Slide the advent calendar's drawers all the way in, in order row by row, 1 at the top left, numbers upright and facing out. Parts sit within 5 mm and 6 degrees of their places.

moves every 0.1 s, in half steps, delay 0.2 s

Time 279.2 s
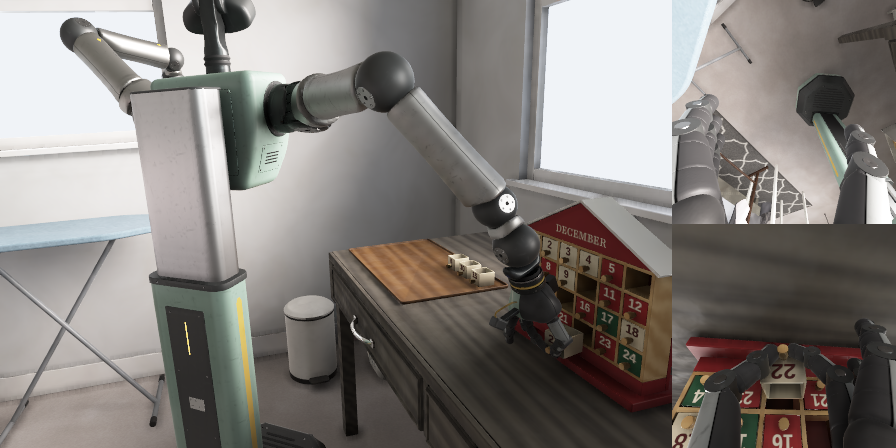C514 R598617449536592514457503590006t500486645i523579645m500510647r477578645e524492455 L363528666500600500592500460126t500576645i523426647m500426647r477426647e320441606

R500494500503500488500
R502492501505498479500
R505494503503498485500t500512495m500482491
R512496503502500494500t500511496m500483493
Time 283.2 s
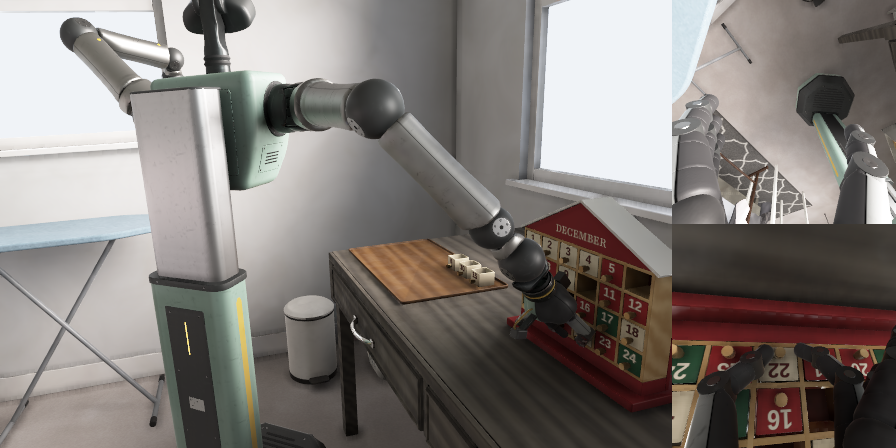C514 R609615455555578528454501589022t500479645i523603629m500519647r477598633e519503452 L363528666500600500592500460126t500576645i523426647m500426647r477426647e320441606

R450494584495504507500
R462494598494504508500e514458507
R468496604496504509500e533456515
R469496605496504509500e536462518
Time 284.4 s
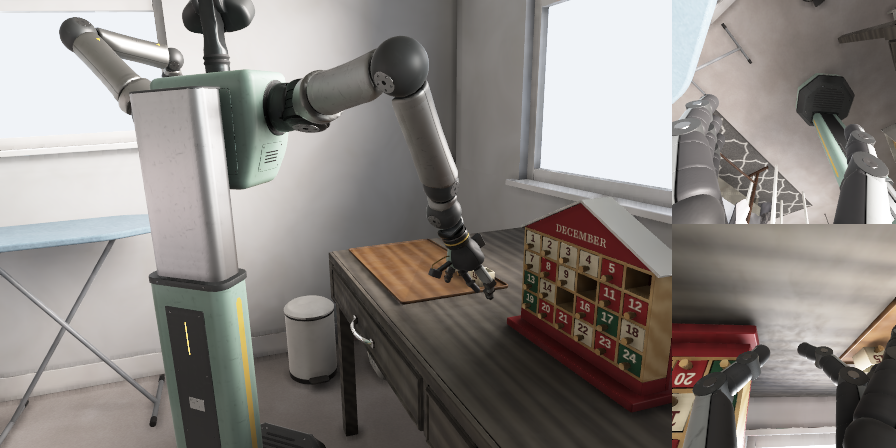C514 R584612516542589516462501593028t500476645i523603629m500522647r477598633e534487461 L362528666500600500592500460126t500576645i523426647m500426647r477426647e319441606

R498494605497506508500e576530559
R501494608497506508500e577538567
R503494609496504509500
R504494607496504509500
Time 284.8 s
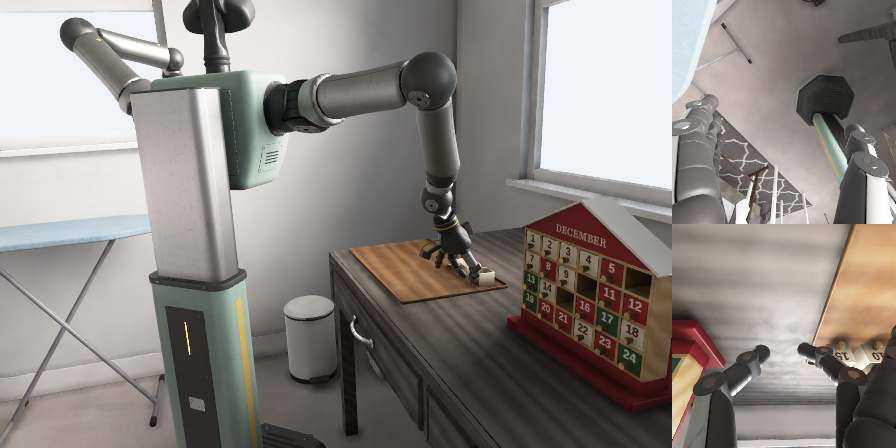C514 R583611540537592512466501594029t500476645i523603629m500522647r477598633e550494473 L363528666500600500592500460126t500576645i523426647m500426647r477426647e320441606

R502494603496506509500
R504492604497506508500
R503492606497504508500
R502494603498504511500
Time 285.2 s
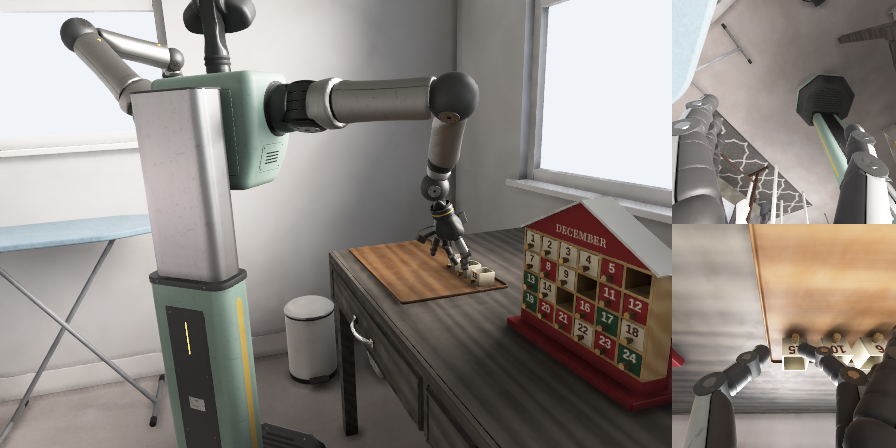C514 R584610563531595509469501595029t500476645i523603629m500522647r477598633e564501494 L363528666500600500592500460126t500576645i523426647m500426647r477426647e320441606

R501494605498506511500
R502494603497506508500
R503500599497504508500e520512606
R503510584497504508500e512510593
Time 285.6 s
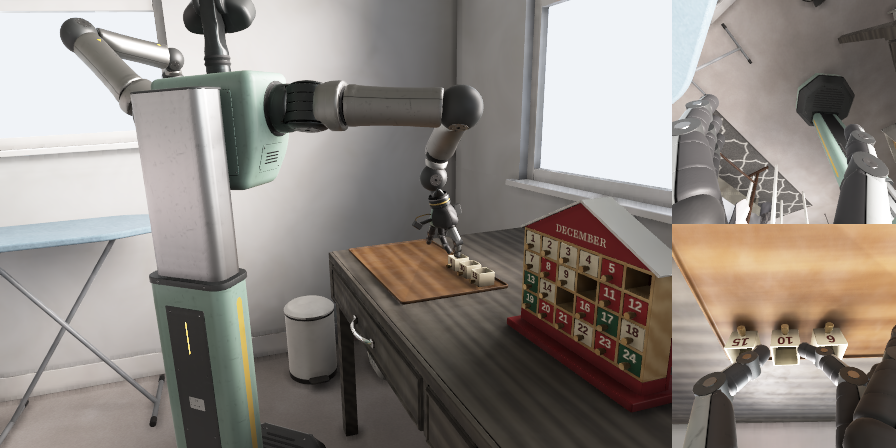C514 R584609587524597505472502596029t500476645i523603629m500522647r477598633e572506517 L363528666500600500592500460126t500576645i523426647m500426647r477426647e319441606

R500524556499502504500e504512568
R499536523
R499524504
hold
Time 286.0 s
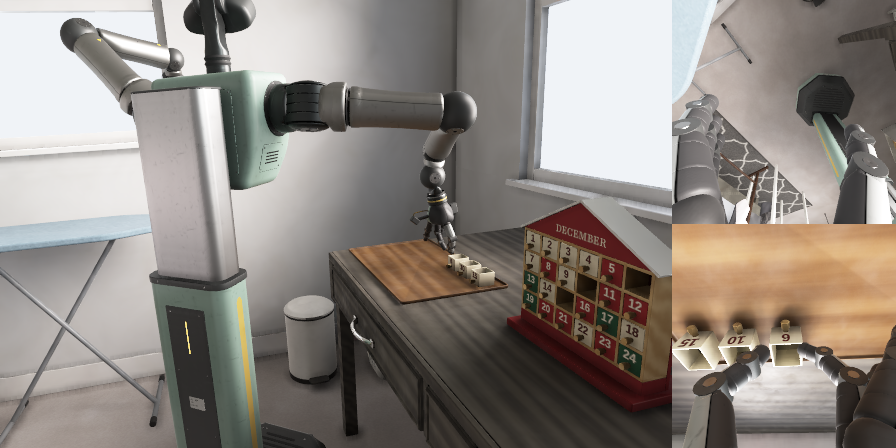C514 R585614600520598504474502596029t500476645i523603629m500522647r477598633e573508532 L362528667500600500592500460126t500576645i523426647m500426647r477426647e319441605

hold
R498500499
R498504499t500502500m500498500
R501530498500502500500t500505500m500495500
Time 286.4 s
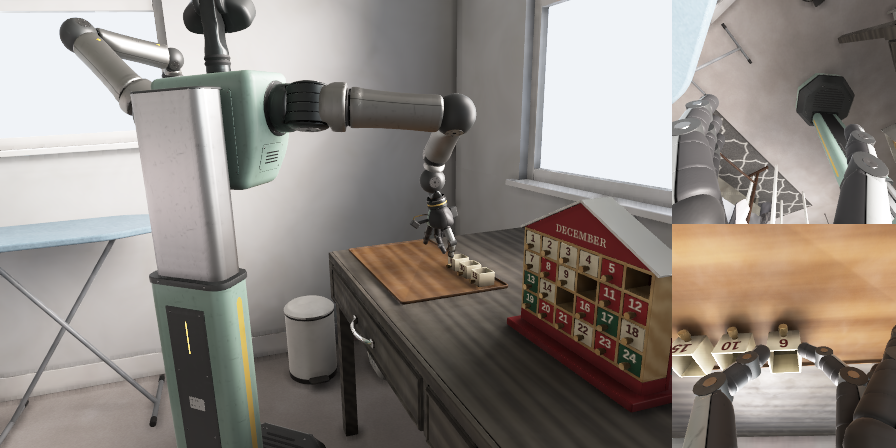C514 R585615600521598504474501596029t500476645i523603629m500522647r477598633e573509533 L362528666500600500592500460126t500576645i523426647m500426647r477426647e319441605

R505554496
R507554497t500505500m500495500
R506538499t500505500m500495500
R500518500t500505500m500495500
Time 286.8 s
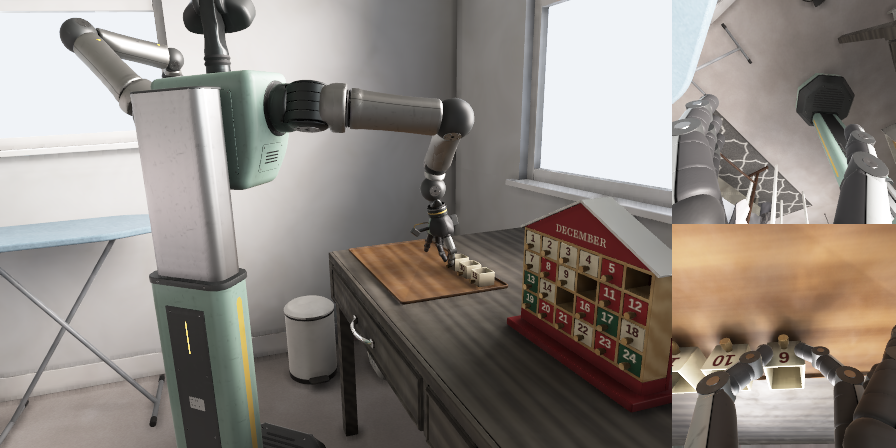C514 R586624600521598504475502597020t500480645i523603629m500518647r477598633e572513535 L363528666500600500592500460126t500576645i523426647m500426647r477426647e319441606

Rt500505500m500495500
Rt500505500m500495500
Rt500505500m500495500
Rt500501500m500499500
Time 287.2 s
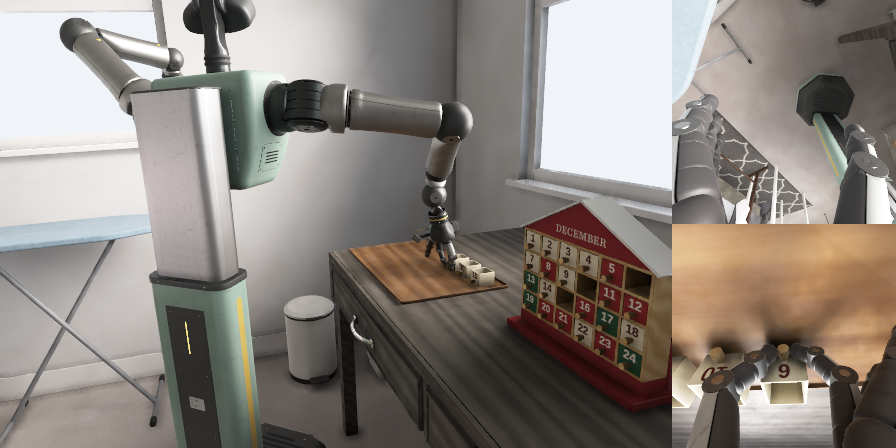C514 R586626600521598504475501597010t500485645i523603629m500513647r477598633e572514536 L362528666500600500592500460126t500576645i523426647m500426647r477426647e319441606

Rt500508496i500497502m500487494r500503497
R501502496t500516492i500494505m500475486r500499500
R501500496t500522488i500494505m500467480r500497503
R499490497t500521489i500494505r500496503
R498482499t500518491i500494505m500472484r500496503
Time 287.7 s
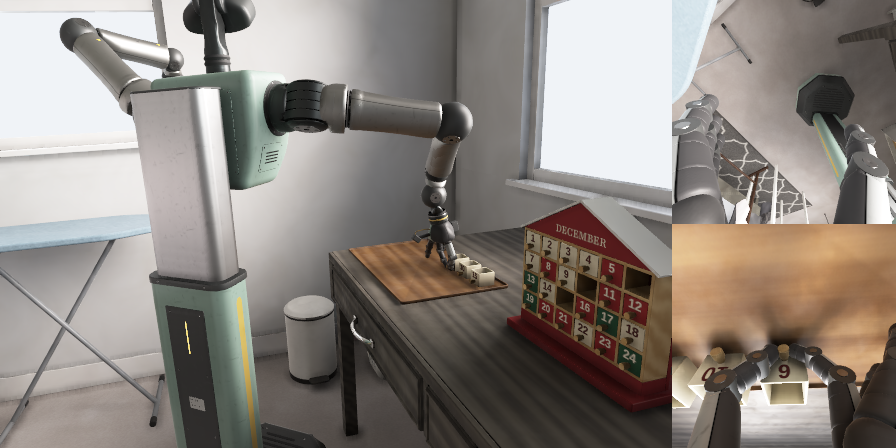C514 R586626600521598504474502597006t500487644i523599632m500511646r477596635e572514536 L362528666500600500592500460126t500576645i523426647m500426647r477426647e319441606

R498484499t500512495i500493505m500480491r500495503
Rt500508497i500493504m500486494r500494504
Ri500493504
Ri500493504r500495503
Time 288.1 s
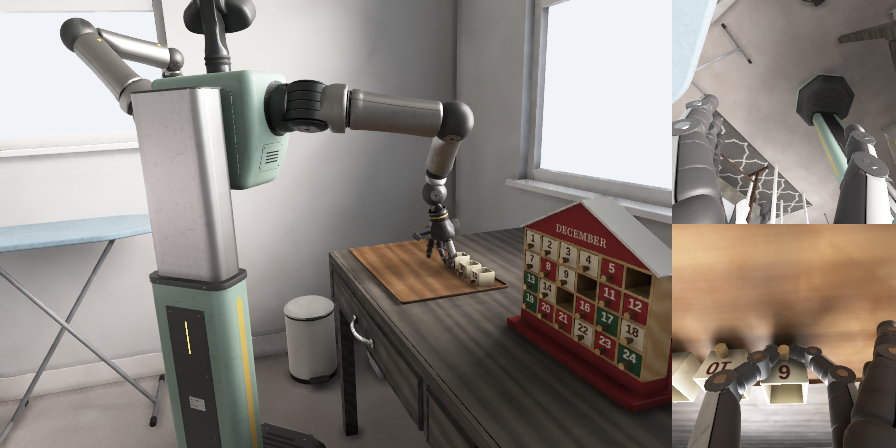C514 R586624600521598504474502597006t500487644i523592638m500511646r477590639e572513535 L363528666500600500592500460126t500576645i523426647m500426647r477426647e319441605

R500494500t500509496i500493504
R498476499i500493504
R498456496
R497438486i500496502r500498501
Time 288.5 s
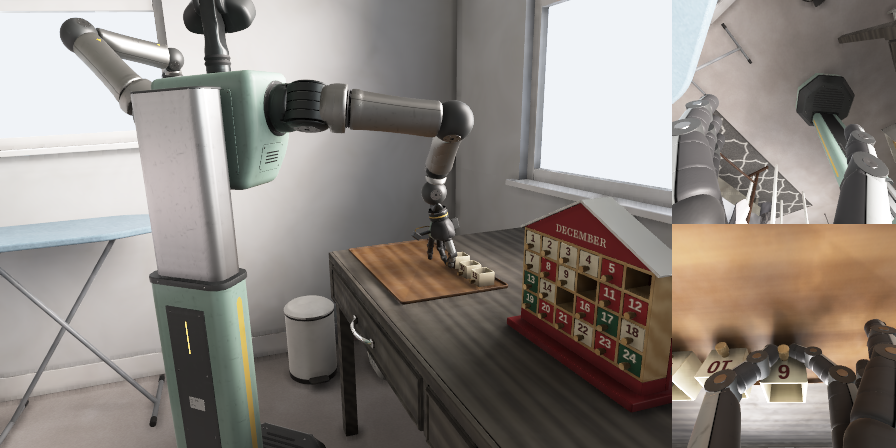C514 R586623600521598504474502597007t500487644i523584642m500511646r477585642e573512535 L363528666500600500592500460126t500576645i523426647m500426647r477426647e319441606

R495430468
R493436439
R488454414499498497500t500512495i500498500m500482492r500498501
R486472401501496496500t500514494m500479490
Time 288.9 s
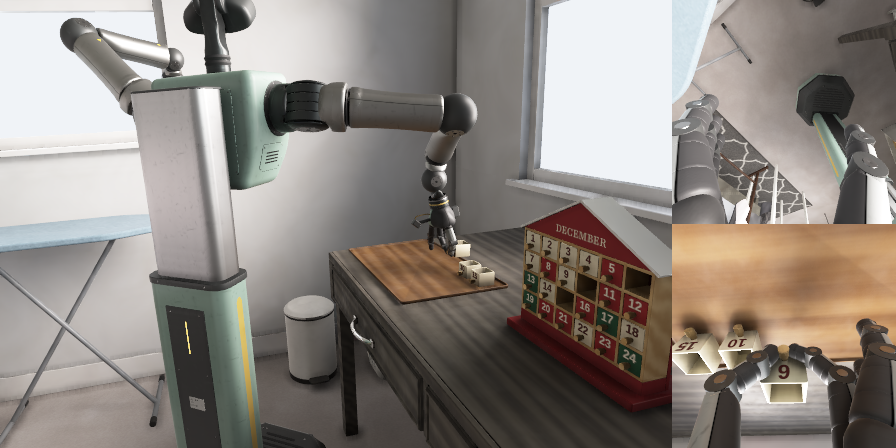C514 R585610595521598504474501597007t500486644i523579645m500511646r477584643e573507524 L362528666500600500592500460126t500576645i523426647m500426647r477426647e319441605

R485482395t500509496i500499500m500485494r500498501
R483486397499498497500
R484484399499496497500e458480401
R485484398499496497500r500499500e448484399
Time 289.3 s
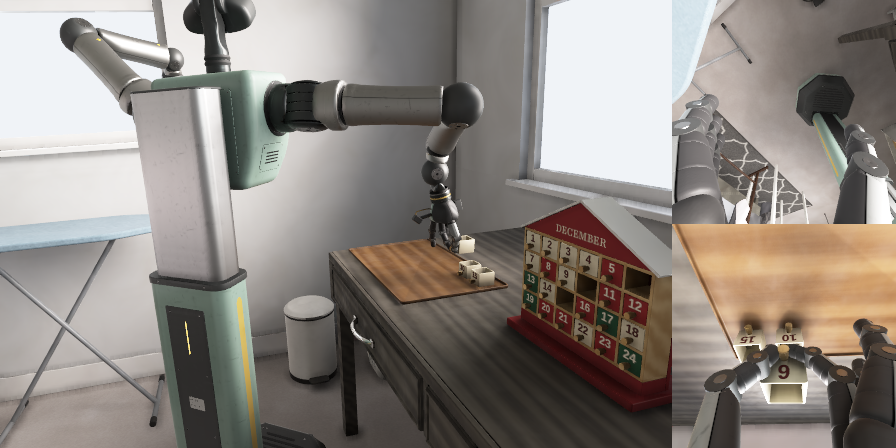C514 R583605576523597505473501596006t500487644i523577645m500511646r477582644e569503507 L363528666500600500592500460126t500576645i523426647m500426647r477426647e319441606

R485484398
R483484397499498497500
R485484395499496497500r500497501
R485484398501496498500e413472411
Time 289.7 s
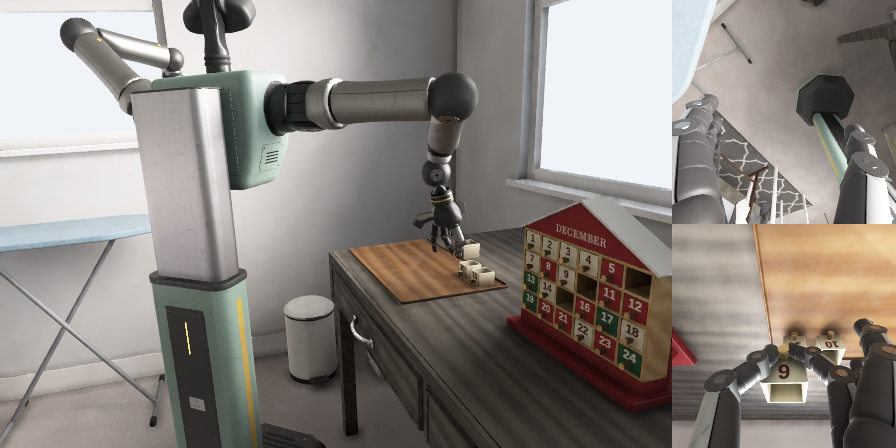C514 R580601551525597506470502596007t500486644i523578645m500511646r477581644e555497479 L363528666500600500592500460126t500576645i523426647m500426647r477426647e319441606

R485484395501498498500e405478416
R487484394501498496500
R492484395
R498484397501496498500e400476451
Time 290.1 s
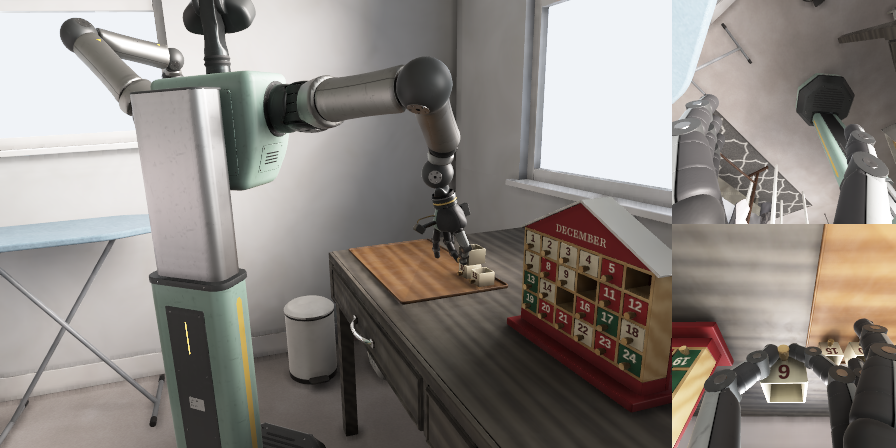C514 R577598529527596507468502595007t500486644i523578645m500511646r477578645e534491460 L363528666500600500592500460126t500576645i523426647m500426647r477426647e319440606

R503484396501496498500e408462464
R510484400502496497500e437436486
R516482399501498496500e464414507
R520484400501498496500e482414519
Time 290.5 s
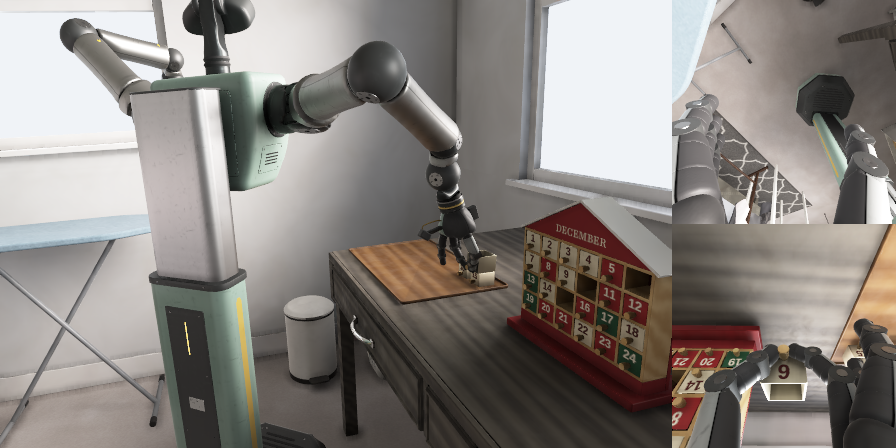C514 R577595507528596508466502594007t500487644i523578645m500511646r477578645e516482453 L362528666500600500592500460126t500576645i523426647m500426647r477426647e320441606

R523484399501496496500e496422527
R526484399e510432531
R524484400502498497500e521446534
R524484400502496497500e530456535
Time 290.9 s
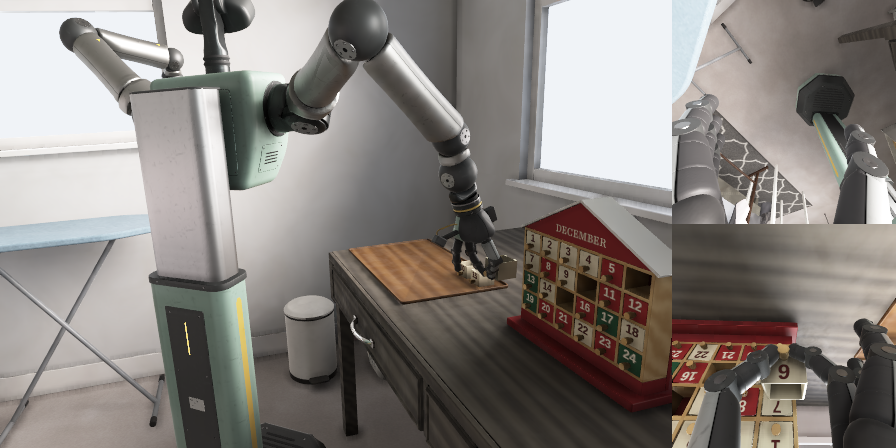C514 R581592487531595509464502593007t500487644i523578645m500511646r477578645e514468456 L362528666500600500592500460126t500576645i523426647m500426647r477426647e320441606

R524484400501496496500e532470531
R524484400e518494512
R524482400501498496500e503512495
R524482400501496496500e497522486
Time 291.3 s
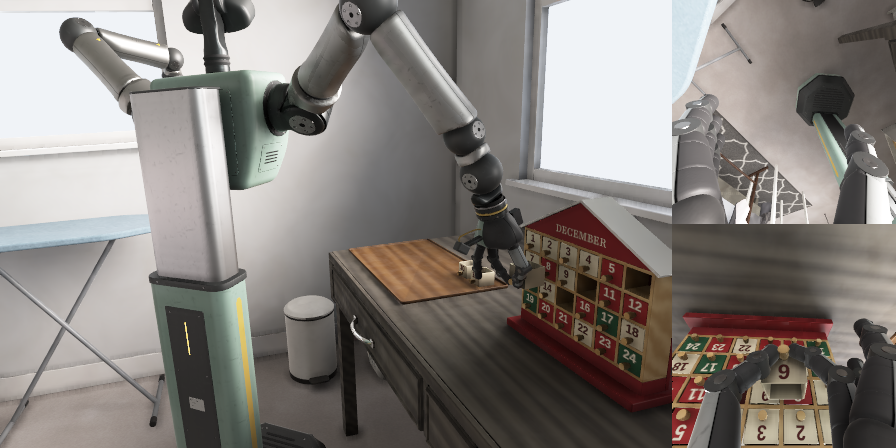C514 R587589465532594511462502592007t500487644i523578645m500511646r477578645e520458464 L362528666500600500592500460126t500576645i523426647m500426647r477426647e320441606

R523482399501496496500
R524482400
R524484405499498497500
R529486415501498496500
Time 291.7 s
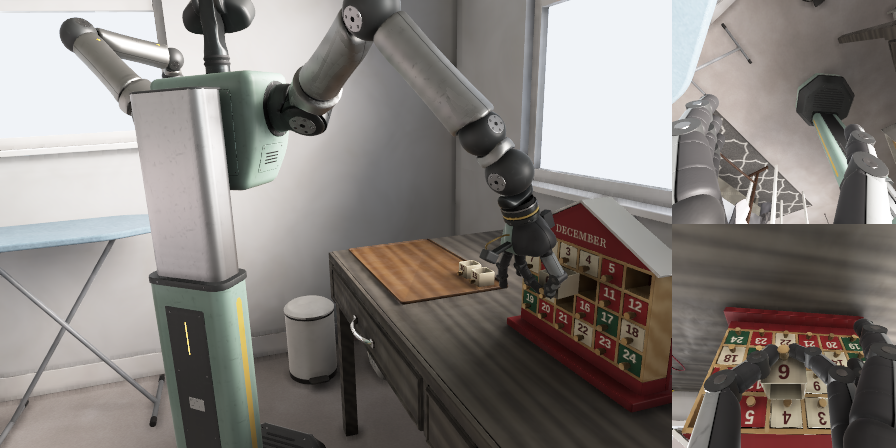C514 R593585441535593513459503591007t500487644i523578645m500511646r477578645e520464461 L362528666500600500592500460126t500576645i523426647m500426647r477426647e320441606

R532488432502498497500
R533490459
R532494485498500499500
R520498499
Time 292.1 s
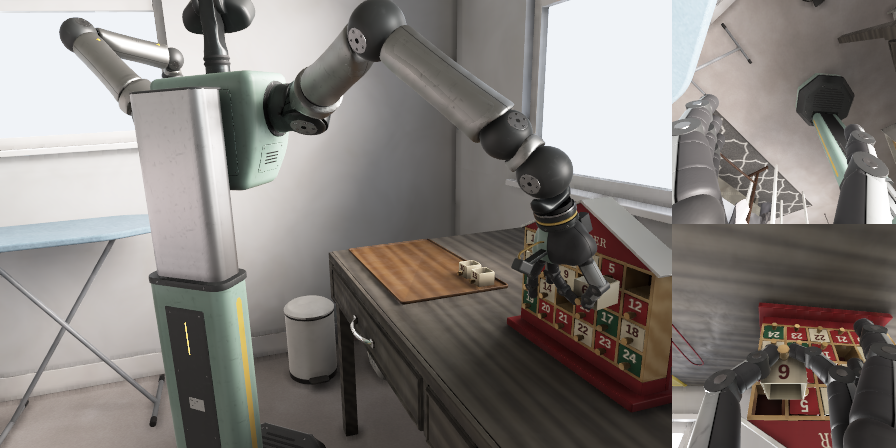C514 R600582424536592515457502590007t500487644i523578645m500511646r477578645e524473459 L362528666500600500592500460126t500576645i523426647m500426647r477426647e320441606

R506498502
hold
hold
hold
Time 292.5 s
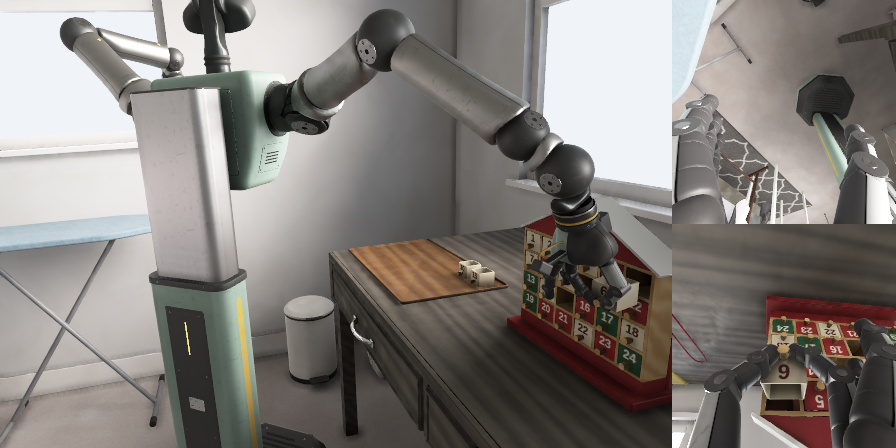C514 R604582423536592514458503590007t500487644i523578645m500511646r477578645e525475459 L363528666500600500592500460126t500576645i523426647m500426647r477426647e320441606

hold
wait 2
R497498501
hold
hold
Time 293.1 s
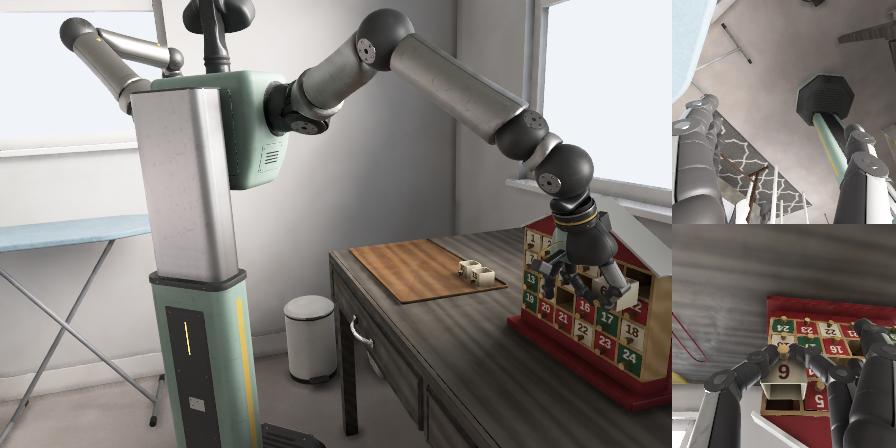C514 R604582423536592514458503591007t500487644i523578645m500511646r477578645e525474459 L363528666500600500592500460126t500576645i523426647m500426647r477426647e320441606

hold
R502496501502500489500
R506492502506498480500
R509494501506498485500
R515496503
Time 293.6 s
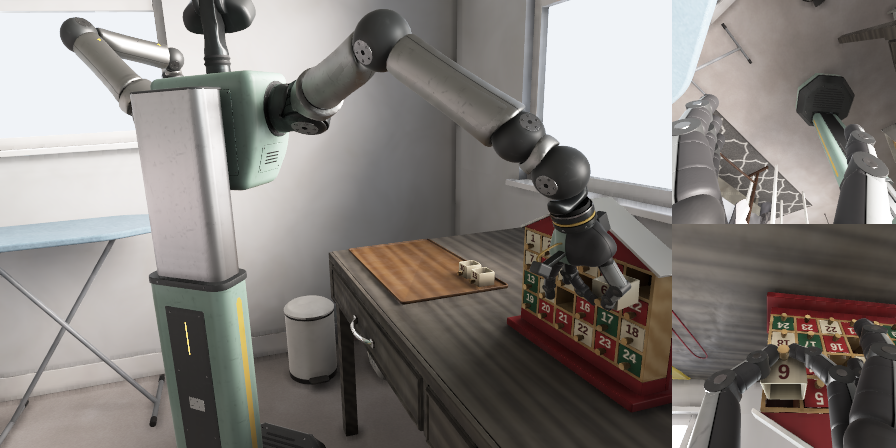C514 R605581423543589516457504590007t500487644i523578645m500511646r477578645e522476457 L363528666500600500592500460126t500576645i523426647m500426647r477426647e320441606

R517498507
R515500506
R511504498
R507508493
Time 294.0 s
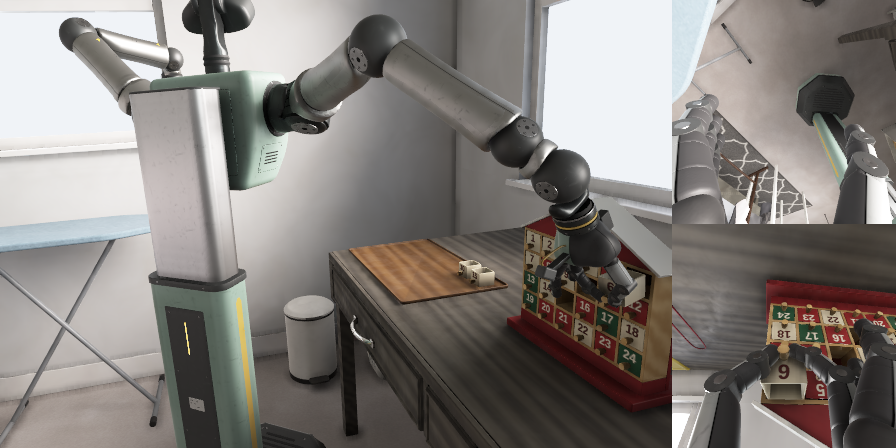C514 R608581424545588517457504590007t500487644i523578645m500511646r477578645e523478457 L363528666500600500592500460126t500576645i523426647m500426647r477426647e320441606

R503504495499502502500
R506498502498504503500
R509490511496508509500
R511486520495514514500
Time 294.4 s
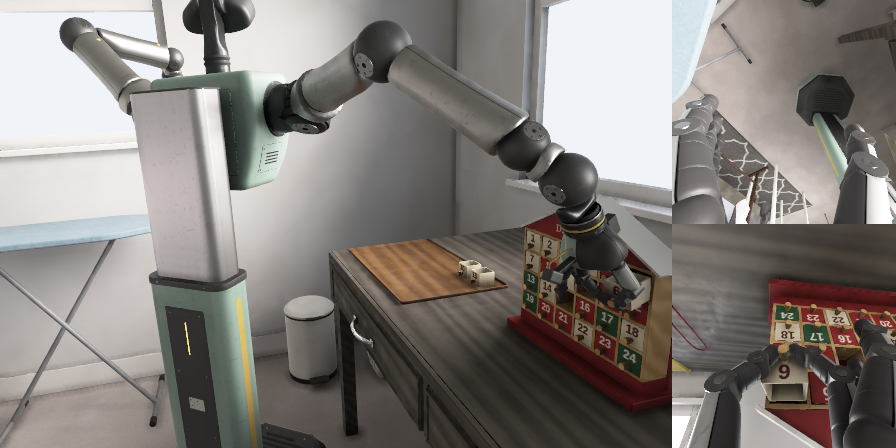C514 R610582423544588516458504591007t500487644i523578645m500511646r477578645e524479457 L363528666500600500592500460126t500576645i523426647m500426647r477426647e320441606

R513486521494518515500
R513486516494516515500
R508492510496510509500
R501496503498504503500
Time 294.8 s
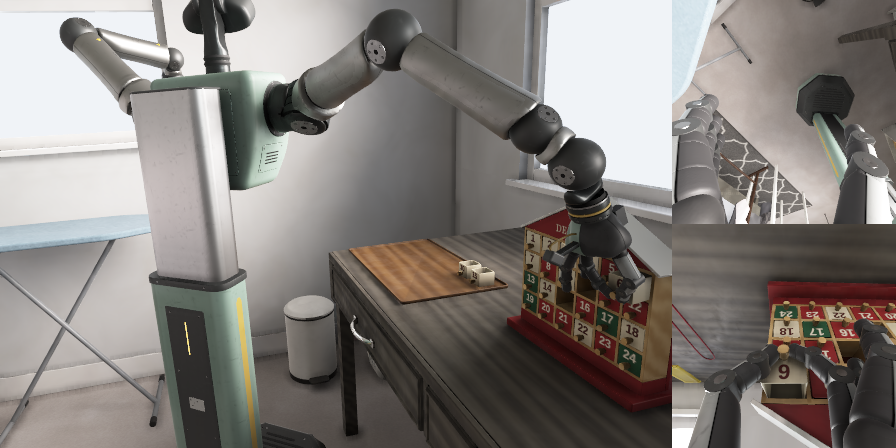C514 R612580426537593509467504594007t500487644i523578645m500511646r477578645e529475461 L363528666500600500592500460126t500576645i523426647m500426647r477426647e320441606

hold
R498496499
R500496500501498498500t500507498m500488495
R505498503505494493500t500502499m500496498
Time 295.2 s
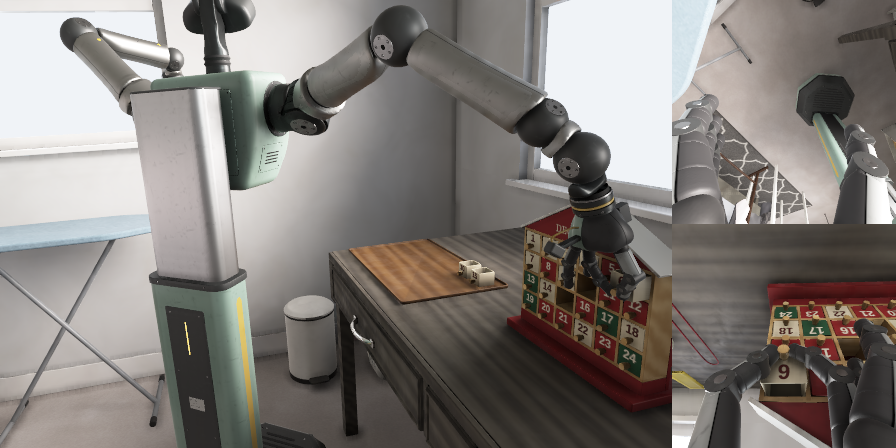C514 R613579427534594507470504595007t500487644i523578645m500511646r477578645e532473463 L363528666500600500592500460126t500576645i523426647m500426647r477426647e320441606

R509498504507492486500t500499500m500501500
R512498503510490482500
R511498502511488481500t500499500m500501500
R512498503512486479500t500499500
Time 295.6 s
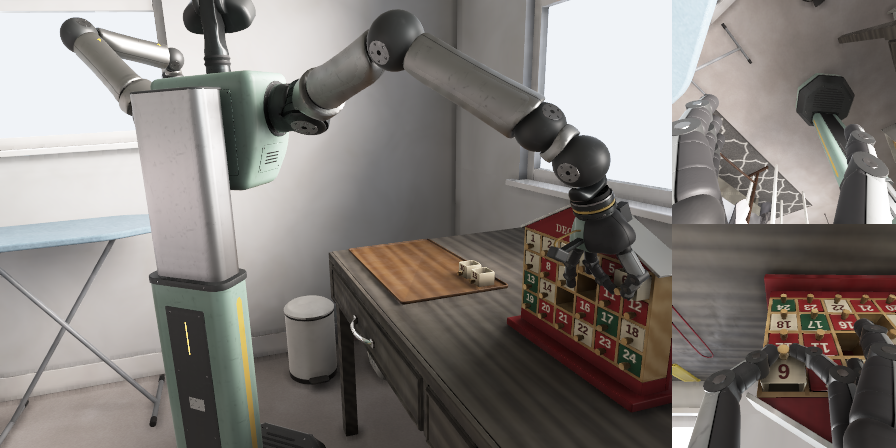C514 R615579428541590513465502594010t500485645i523578645m500513647r477578645e529476460 L363528666500600500592500460126t500576645i523426647m500426647r477426647e320441606

R514498505512486479500t500497500i500502499m500503500r500502499
R512498503511488481500t500496500m500504500
R506500502510490482500
R502500501505494489500i500508496r500508496
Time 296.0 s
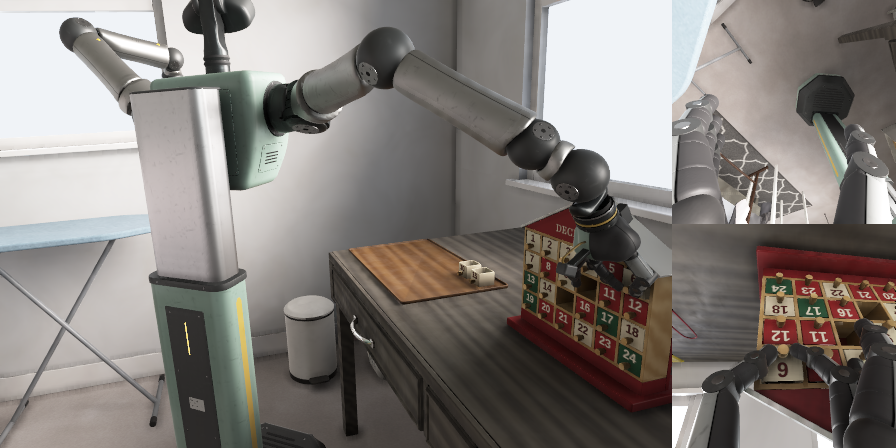C514 R619579429552581525456500590014t500483645i523578644m500515647r477579644e524484456 L362528666500600500592500460126t500576645i523426647m500426647r477426647e320441606

Rt500499500i500510495r500511494
Ri500513493r500512493
Ri500513492r500511493
R494498501t500499500i500511492m500502500r500510493
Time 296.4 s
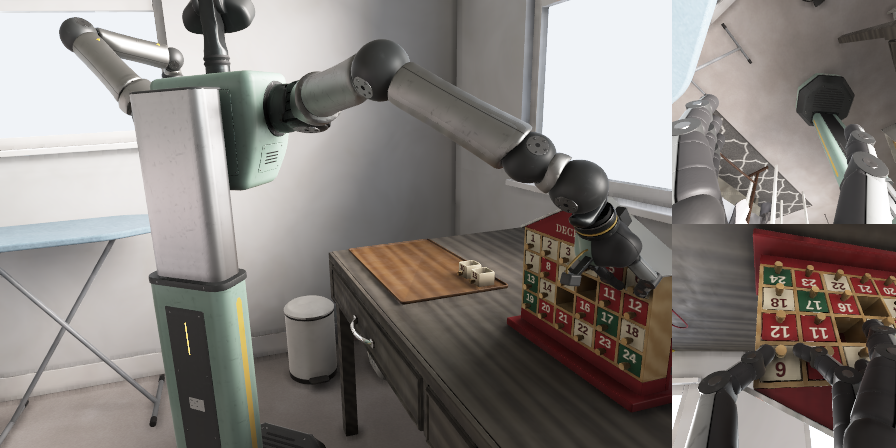C514 R619580429555578529454500589018t500481645i523586641m500517647r477587641e523487455 L362528666500600500592500460126t500576645i523426647m500426647r477426647e320441606

R472498495t500495500i500509493m500505500r500509493
R447498495i500507495r500507494
R437504525499500502500r500505496
R438510562497502505500i500503498
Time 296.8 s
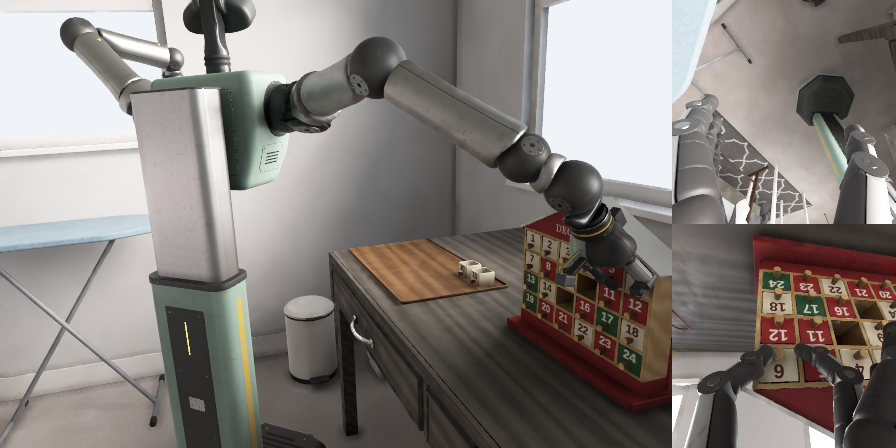C514 R614580428555578528454500589025t500478645i523600631m500521647r477599632e518484453 L363528666500600500592500460126t500576645i523426647m500426647r477426647e320441606

R452514588495504507500r500502499
R464518599496504509500
R470520603496504509500e516446526
R470520603496504509500e542440541
